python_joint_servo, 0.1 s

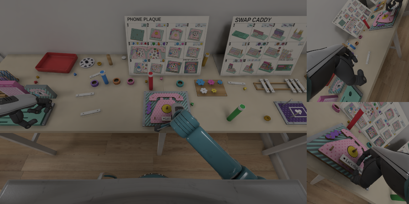R joints 10 13 -42 111 -18 -83 47, 405 -101 804, 1 -6 -100, 100 -9 2, 7, tips 18 31 107, 21 61 109, 6 45 63. L joints 50 104 -73 127 85 -25 -6, 342 389 953, 0 0 -100, -87 50 0, 17, tips 17 -24 106, 17 -70 108, 6 -44 74. Torso joints 346. Base. Head 0 57. Camera 125 0 1388, 54 0 -84, 0 -100 0
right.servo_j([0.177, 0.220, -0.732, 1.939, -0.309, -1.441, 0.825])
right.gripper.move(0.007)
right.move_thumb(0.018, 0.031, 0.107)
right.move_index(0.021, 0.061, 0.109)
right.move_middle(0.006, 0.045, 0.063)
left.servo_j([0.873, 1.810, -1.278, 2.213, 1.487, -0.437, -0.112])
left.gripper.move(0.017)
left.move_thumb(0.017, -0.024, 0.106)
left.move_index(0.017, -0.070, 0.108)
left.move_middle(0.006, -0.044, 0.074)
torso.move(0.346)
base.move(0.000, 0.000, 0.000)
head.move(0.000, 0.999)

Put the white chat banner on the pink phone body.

right.servo_j([0.174, 0.220, -0.733, 1.926, -0.312, -1.427, 0.830])
right.gripper.move(0.000)
right.move_thumb(0.018, 0.046, 0.098)
right.move_index(0.021, 0.044, 0.098)
left.move_thumb(0.017, -0.025, 0.106)
left.move_index(0.016, -0.070, 0.108)
